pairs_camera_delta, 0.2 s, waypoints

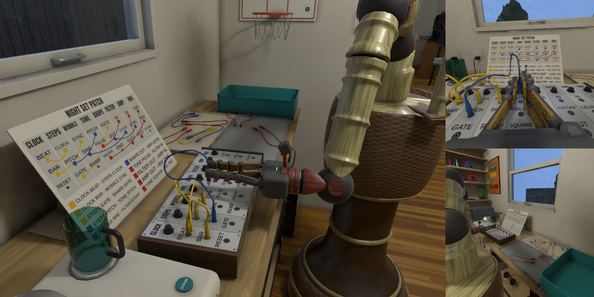R -22 56 728, -97 -9 22, 24 -43 87, 8. Base. Camera 1318, 0 -91 -42

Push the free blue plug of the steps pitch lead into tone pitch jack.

position x=+3 y=+6 z=+3 rotation rx=-0.1 ry=+0.1 rz=-0.3 grip=-8
